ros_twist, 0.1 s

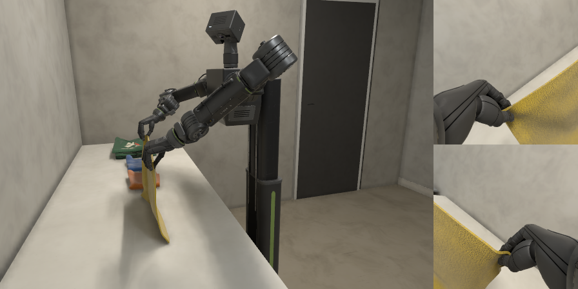R 434 -76 1082, 23 25 -94, 95 14 27, 0, tips 12 34 104, 19 43 106, 3 41 106, -11 38 102, -23 40 92. L 435 329 1082, 22 -30 -93, -95 15 -27, 0, tips 11 -32 105, 18 -43 106, 4 -42 106, -10 -38 102, -23 -40 92. Base. Camera 490 1269 1372, -27 -93 -24, -96 28 -2

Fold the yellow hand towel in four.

right_twist: {linear: {x: -0.001, y: -0.002, z: 0.016}, angular: {x: -0.03, y: 0.02, z: -0.01}}
right_gripper: {position: 0.000}
right_thumb: {thumb_x: 0.000, thumb_y: 0.000, thumb_z: 0.000}
right_index: {index_x: 0.000, index_y: 0.000, index_z: 0.000}
right_middle: {middle_x: 0.000, middle_y: 0.000, middle_z: 0.000}
right_ring: {ring_x: 0.000, ring_y: 0.000, ring_z: 0.000}
right_little: {little_x: 0.000, little_y: 0.000, little_z: 0.000}
left_twist: {linear: {x: -0.002, y: -0.002, z: 0.017}, angular: {x: 0.02, y: 0.03, z: 0.00}}
left_gripper: {position: 0.000}
left_thumb: {thumb_x: 0.000, thumb_y: 0.000, thumb_z: 0.000}
left_index: {index_x: 0.000, index_y: 0.000, index_z: 0.000}
left_middle: {middle_x: 0.000, middle_y: 0.000, middle_z: 0.000}
left_ring: {ring_x: 0.000, ring_y: 0.000, ring_z: 0.000}
left_little: {little_x: 0.000, little_y: 0.000, little_z: 0.000}
cmd_vel: {linear: {x: 0.000, y: 0.000}, angular: {z: 0.00}}
